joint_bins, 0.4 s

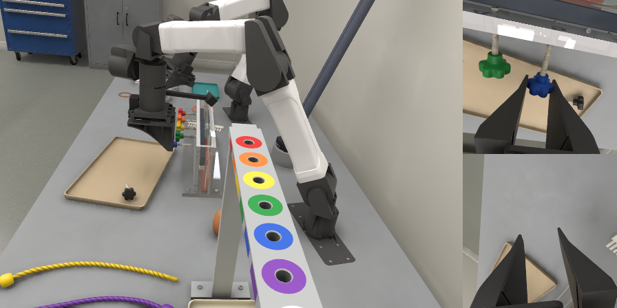R joints 18 -22 129 50 99 -94, 340 -286 126, 44 -3 -90, -85 -34 -40, 42. L joints 37 33 67 79 90 25, 351 57 97, 0 -1 -100, 21 98 -1, 28. Camera 471 832 510, -29 -83 -48, -96 28 11

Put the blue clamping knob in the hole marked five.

128 128 128 128 128 128 144 129 124 134 127 128 129 62
